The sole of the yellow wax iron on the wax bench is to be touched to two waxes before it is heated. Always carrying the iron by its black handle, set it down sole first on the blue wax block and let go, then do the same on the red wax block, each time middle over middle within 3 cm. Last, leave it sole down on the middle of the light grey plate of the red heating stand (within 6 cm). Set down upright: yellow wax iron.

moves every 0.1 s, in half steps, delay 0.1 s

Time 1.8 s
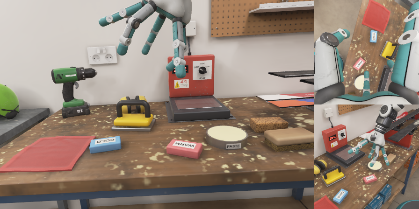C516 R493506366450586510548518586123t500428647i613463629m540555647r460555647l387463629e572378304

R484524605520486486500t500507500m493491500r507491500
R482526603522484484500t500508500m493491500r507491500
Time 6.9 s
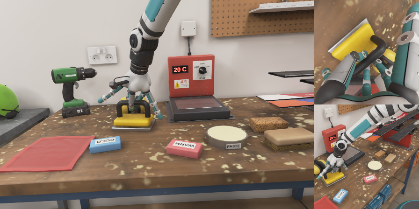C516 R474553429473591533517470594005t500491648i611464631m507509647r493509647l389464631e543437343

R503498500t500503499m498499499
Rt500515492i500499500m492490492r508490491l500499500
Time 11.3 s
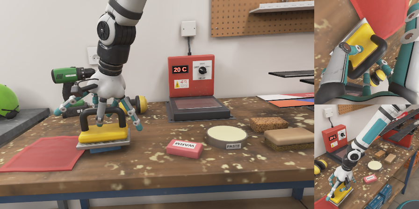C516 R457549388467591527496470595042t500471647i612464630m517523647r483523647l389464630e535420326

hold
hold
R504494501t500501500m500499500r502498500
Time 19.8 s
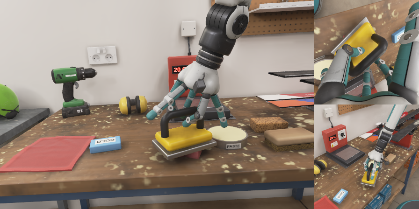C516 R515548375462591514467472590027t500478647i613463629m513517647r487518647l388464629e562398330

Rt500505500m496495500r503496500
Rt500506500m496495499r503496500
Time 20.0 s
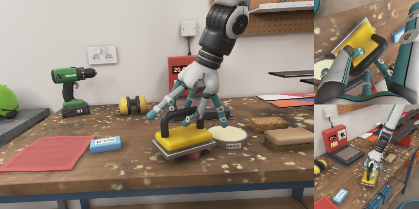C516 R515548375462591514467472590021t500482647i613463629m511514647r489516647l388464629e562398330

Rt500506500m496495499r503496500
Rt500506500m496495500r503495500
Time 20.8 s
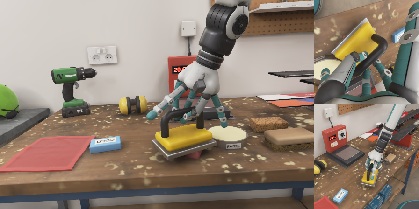C516 R515548375462591514467472590003t500493647i613463629m507509648r493508650l388464629e562398330

Rt500525481i495502504m484477482r517479477l505501504
R501490498t500533471i494502505m480473474r521474469l506502505
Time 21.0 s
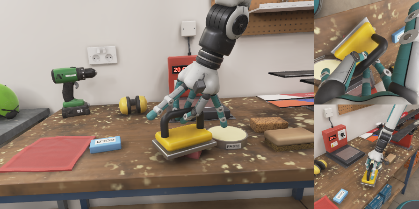C516 R515548375462591514467472590000t500494646i612464630m505507647r494505649l388464630e562398330

R503476500t500531473i494502505r520477474l506502505
R505456504i494502505r519479476l506502505
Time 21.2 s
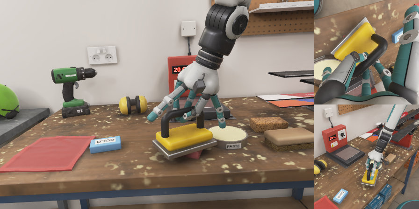C516 R515547375462591514466472590000t500496645i608465633m505506646r494504646l392465633e562398330

R506442508500502500500i494502505l506502505
R511434520500504500500i494502504r520479476l506502504
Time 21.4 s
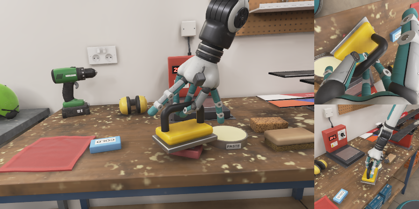C516 R515543375462591514467472590000t500496645i604466636m505506646r494504646l396466636e564395328

R516440537500508500500i494502504l506502504
R522456561500512500500i493502504m481474474l507502504
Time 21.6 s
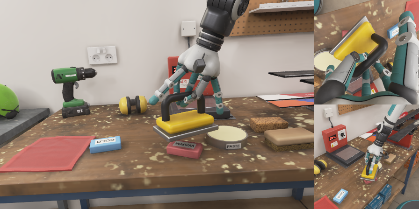C516 R516536378462591515468472591000t500496645i601468639m505506646r494504646l399467639e566391325

R526474580500514500500t500529475i493502504l507502504
R531486593500518500500i494502503r520479477l507502504
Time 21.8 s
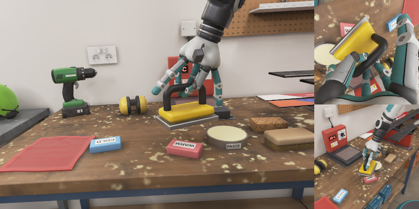C516 R518533385463591517473472592000t500496645i597469641m505506646r494504646l403469641e569390325

R533492597500518500500i495502503l506502503
R531494596500518500500i495501502l505502502
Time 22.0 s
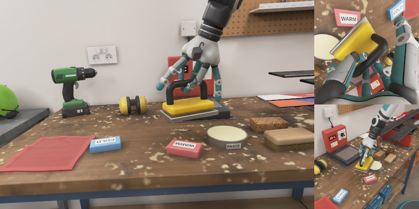C516 R521532396464591519479473594000t500496645i593470643m505506646r494504646l407470643e570392328

R531494596500520500500
R531492596500520500500
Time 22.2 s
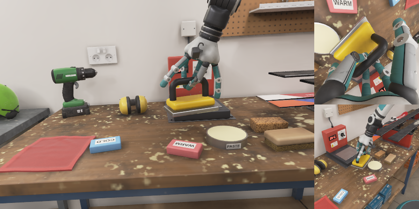C516 R524532407466592521485473595000t500496645i590471645m505506646r494504646l410471645e572395333

R533492597503518500500
R531492596503518500500m480473473r521480477
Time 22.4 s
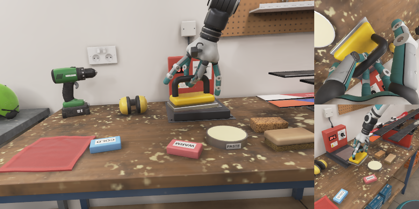C516 R528532418467592523492473596000t500496645i589471645m505506646r494504646l411471645e573399337

R533494594500520500500
R533494594500520500500
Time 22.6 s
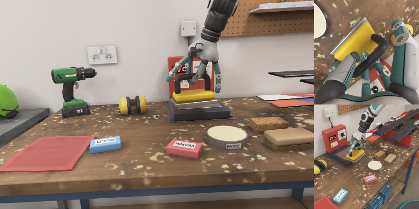C516 R531532428469592526499473596000t500496645i589471645m505506646r494504646l411471645e574403341

R531492596503518500500t499529475m481475475
R530492594503518500500t499529475
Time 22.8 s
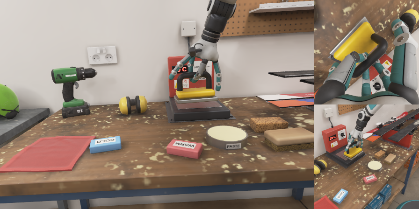C516 R534533439471592527506473596000t500496645i589471645m505506646r494504646l411471645e575408346

R528494587500518500500m481474475r521481478
R524498573500516500500t499529475
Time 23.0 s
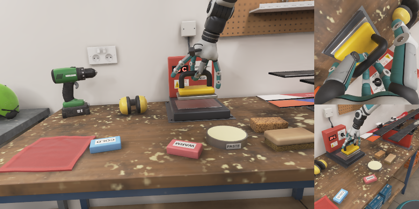C516 R537533449473592529512473596000t500496645i589471645m505506646r494504646l411471645e576414350

R518502555503512500500t499529475
R511504533t499529475
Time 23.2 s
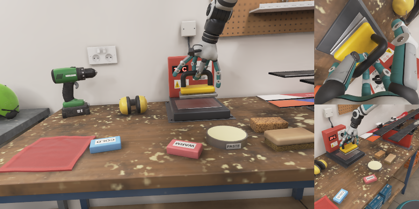C516 R540534457475592530517473595000t500496645i589471645m505506646r494504646l411471645e577420353

R505504512502502501500t499529475
R502500501t499529475r521481477
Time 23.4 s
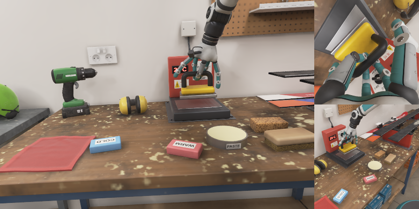C516 R541535461475592531519473594000t500496645i589471645m505506646r494504646l411471645e577424355

Rt499529475
Rt499529475
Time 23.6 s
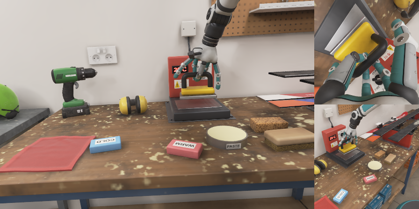C516 R541536461475592531519473594000t500496645i589471645m505506646r494504646l411471645e577425356

Rt499529475r522481477
Rt499529475
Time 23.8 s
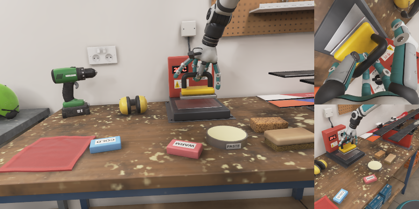C516 R541536461475591532519473594000t500496645i589471645m505506646r494504646l411471645e577425356

Rt499529475
Rt499529475
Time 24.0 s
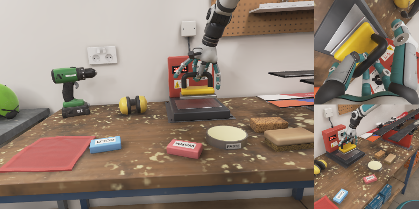C516 R541536461475591532519473594000t500496645i589471645m505506646r494505646l411471645e577425356

R498490496t499529475
Rt499529475
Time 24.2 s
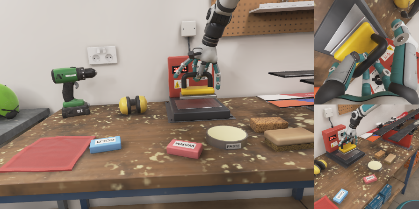C516 R541536461475591532519473594000t500496645i589471645m505506646r494505646l411471645e577425356

R500490494t499529475
Rt499529475
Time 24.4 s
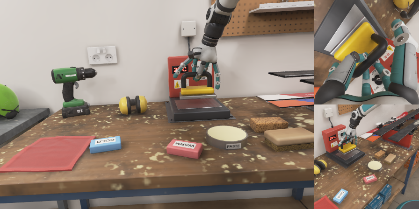C516 R540536461475591532519473594000t500496645i589471645m505506646r494505646l411471645e577425356

Rt499529475
R501494496t499529476
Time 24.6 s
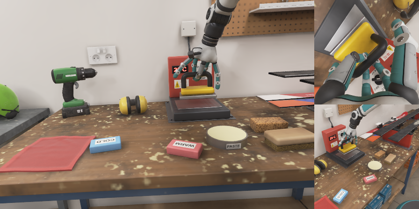C516 R540536461475591532519473594000t500496645i589471645m505506646r494505646l411471645e577425356

R501500496t499529476
R501508496t498529476
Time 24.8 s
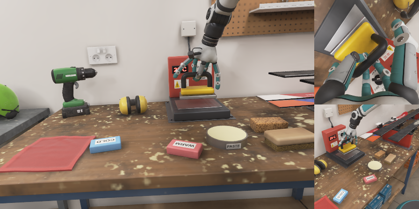C516 R540536461475591532519473594000t500496645i589471645m505506646r494505646l411471645e577425356

R500514497t498528476
R500518497t498529476
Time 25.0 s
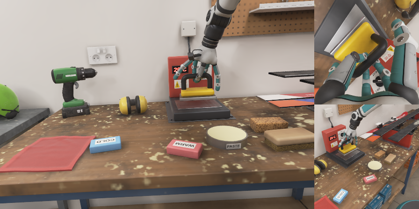C516 R540538461475591532519473594000t500496645i589471645m505506646r494505646l411471645e577426356

R501514496t498529475
R501514496t499517488m488485488r512488489
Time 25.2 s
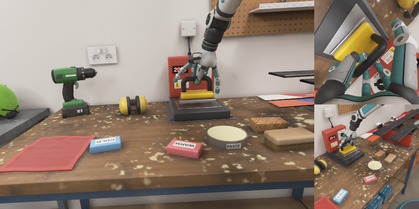C516 R540541461475592532519473594000t500496645i589471645m505506646r494505646l411471645e577428357

R503510497t500502499m499498499r501499499
R501504498t500499500m501500500r500501500
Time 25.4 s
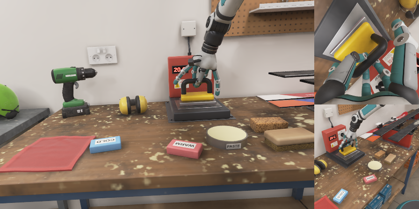C516 R540543461475592532519473594000t500495645i589471645m505506647r494505646l411471645e577430357

hold
Rt500500499m500500499r501500499
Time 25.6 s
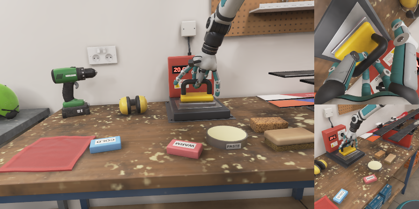C516 R540543461475591532519472594001t500493646i589471645m506507647r492506647l411471645e577430358

Rt500500499m500500499r500501499
Rt500496499i503499499m502503499r499503499l497499499
R500498494t500490500i512496493m504506500r497507500l489496494
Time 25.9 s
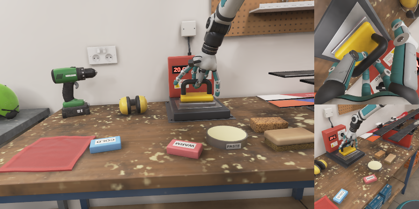C516 R540543461475591532519472594002t500493646i589471645m507508647r492506646l411471645e577431358

Rt500486501i513496492m505508500r496510501l483494490
Rt500487501i513496492m506510500r494511501
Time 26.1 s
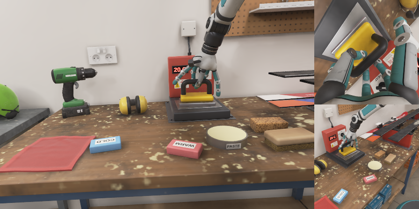C516 R540543461475591532519473594011t500487645i595469642m509511646r491510646l405469642e577430358

Rt500499501i511497493m500502500r499502500l489496492
Rt500500501i509497494m501502500r499502500l491497493
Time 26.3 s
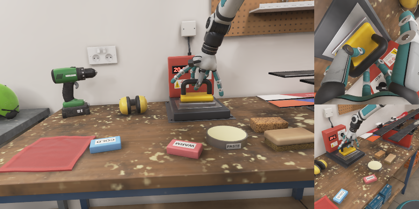C516 R540543461475591532519473594025t500478646i603466637m512516646r488516647l395466636e577430357

Rt500497500i507498494m502503500r498503500
Rt500492500m505506500r495507500
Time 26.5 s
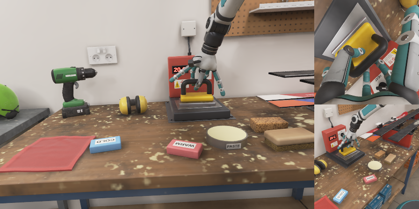C516 R540543461475591532519473594024t500480647i609464632m511516646r488516646l390464631e577430357

Rt500490500i503499497m506508500r494508500l499500499
Ri503499498r496506500
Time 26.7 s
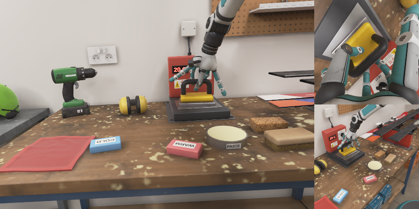C516 R540543461475591532519473594033t500475647i609464632m514520646r485520646l388463630e577430358

hold
Ri503499497l498499498
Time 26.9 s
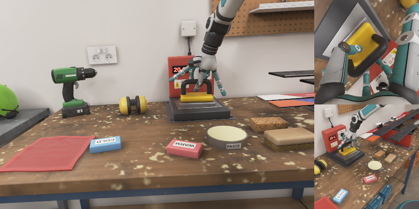C516 R540543461475591532519473594043t500470647i611464631m517523646r483524646l389464631e577430358

R503494497t500498500m501502500r499502500l497499497
R504488495t500495500m503505500r497505500
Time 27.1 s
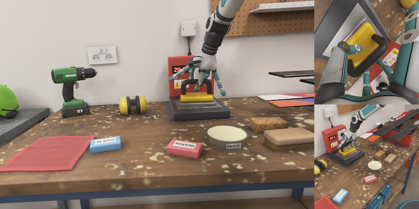C516 R540543461475591532519473594045t500470647i612463630m518524646r482524646l389464631e577430358

R506476490t500492500m505507500r495507500l499500499
R510462485t500490500m507509500r494509500l499500499
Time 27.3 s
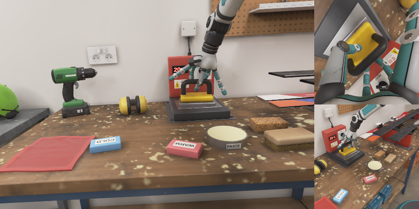C516 R541542460475592532519473594050t500467647i613463629m519527646r481527646l388464630e577430357

R514446481t500489500m507509500r493509500
R518430473t500489500m507510500r493510500l498499498
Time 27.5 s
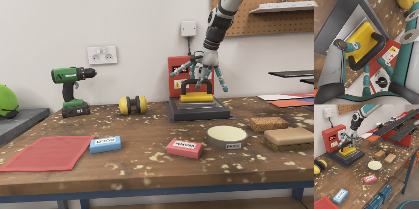C516 R542538459475591532519472594063t500460647i613463629m523532646r477532646l389464631e578426356

R520420470t500489500m507510500r493510500
R522416469m505507500r495507500
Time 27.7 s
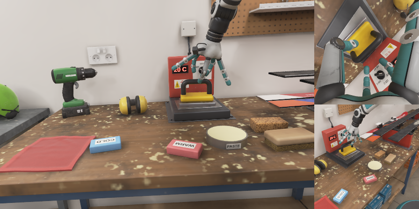C516 R544530456475591532519472594077t500453647i613463629m527538646r473538647l388464630e579419353

R519422472l499500499
R518434476
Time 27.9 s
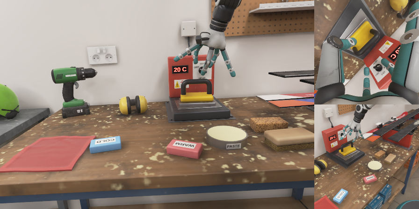C516 R546521453475591532519472594088t500448647i613463629m530542646r470542647l387463629e581411349

R514450481
R510466488
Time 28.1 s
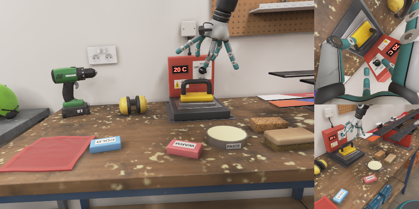C516 R548515451475591532519472594089t500448647i613463629m531543646r469543647l388464630e582406346

R507480492l498499498
R502490494
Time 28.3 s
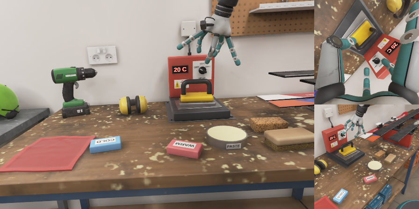C516 R549512450475591532519472594089t500448647i613463629m531543646r469543647l389464631e583403344

hold
R500498497l500500499
